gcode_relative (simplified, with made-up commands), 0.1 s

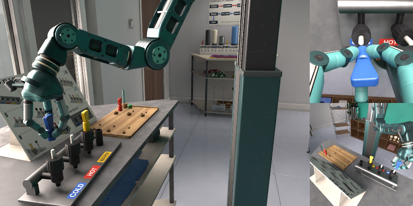R 429 355 177, 0 -1 -100, -53 -85 0, 12, tips 0 -12 151, 14 8 152, -13 8 151. Base. Camera 43 930 439, 18 -94 -29, -98 -18 -3

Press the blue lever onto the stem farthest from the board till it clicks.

G91 G1 X0.0 Y0.8 Z-5.8 A-0.3 B-0.5 C-0.8 S34.4
